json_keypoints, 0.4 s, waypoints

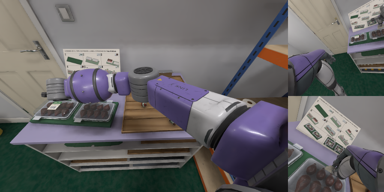R 659 -32 895, 12 -10 -99, 77 -62 16, 0, tips 15 39 124, 23 53 125, 7 52 125, -10 41 61. L 349 471 1112, 0 0 -100, -100 0 0, 96, tips 15 12 123, 21 -106 124, 4 -106 125, -13 -107 122. Base. Head -34 42. Camera 166 -47 1283, 61 -42 -68, -56 -83 0
{"right": {"points": [644.3, -20.2, 1013.0, 651.4, -25.4, 892.9, 666.8, -37.9, 896.1], "thumb": [15.1, 39.4, 123.8], "index": [23.3, 52.5, 125.0], "middle": [6.5, 52.5, 125.0], "ring": [-9.6, 41.3, 60.7]}, "left": {"points": [348.8, 470.8, 1232.3, 291.4, 470.5, 1112.1, 407.4, 470.6, 1112.6], "thumb": [15.0, 12.0, 123.1], "index": [21.1, -105.7, 124.2], "middle": [4.0, -106.2, 125.3], "ring": [-12.5, -106.9, 121.5]}, "base": [0.0, 0.0, 0.000], "head": [-0.600, 0.741]}

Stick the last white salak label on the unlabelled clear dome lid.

{"right": {"points": [637.4, -15.4, 996.4, 637.0, -14.3, 875.9, 652.5, -26.9, 877.5], "thumb": [15.4, 41.5, 123.4], "index": [23.1, 50.6, 124.6], "middle": [6.3, 50.9, 124.2], "ring": [-9.6, 40.8, 60.9]}, "left": {"points": [348.8, 471.2, 1232.0, 291.4, 470.8, 1111.8, 407.3, 471.0, 1112.3]}, "base": [0.1, 0.1, 0.000], "head": [-0.598, 0.741]}
